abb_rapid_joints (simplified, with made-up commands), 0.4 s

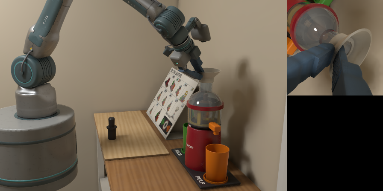R joints 51 23 100 50 48 -5, 521 -381 368, 63 12 -76, 75 16 65, 4. Torso joints 326. Camera -261 -1336 610, 48 84 -25, 87 -50 0
MoveAbsJ [50.9,23.3,99.9,50.4,47.8,-5.2], v10, fine, tool0;
g_MoveTo 3.8;
Set_torso [326.1];

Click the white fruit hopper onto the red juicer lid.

MoveAbsJ [51.3,23.5,101.1,52.7,47.3,-7.9], v30, fine, tool0;
g_MoveTo 0.0;
Set_torso [325.1];
